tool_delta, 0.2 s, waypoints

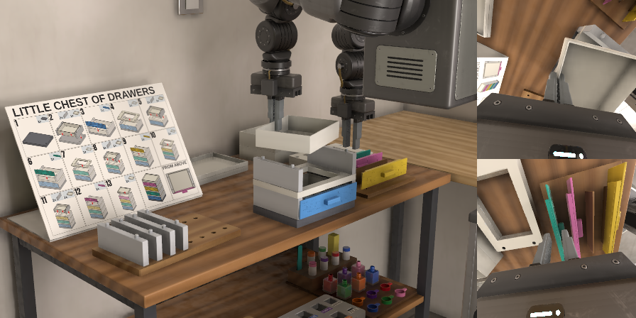R 296 490 1848, 0 100 0, 70 0 -72, 21. L 85 391 1647, 0 100 0, 87 0 -49, 2. Camera 1361, 0 28 96, 100 0 0

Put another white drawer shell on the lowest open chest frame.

R500500500 L517532520500500532498
